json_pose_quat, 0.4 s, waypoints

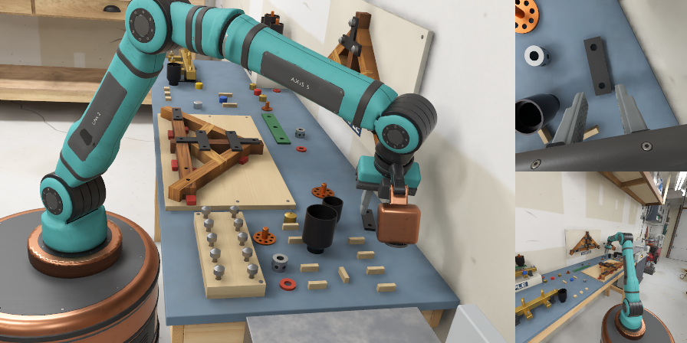R 576 -630 52, 15 29 -95, 88 -47 0, 34. Base. Camera -62 -1352 560, 41 80 -44, 91 -40 10
{"arm": {"position": [0.576, -0.630, 0.052], "rotation": [0.087, -0.845, -0.509, -0.140], "gripper": 0.034}, "base": [0.000, 0.000, 0.000]}

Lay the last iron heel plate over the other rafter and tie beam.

{"arm": {"position": [0.583, -0.618, 0.016], "rotation": [0.086, -0.846, -0.507, -0.142]}}
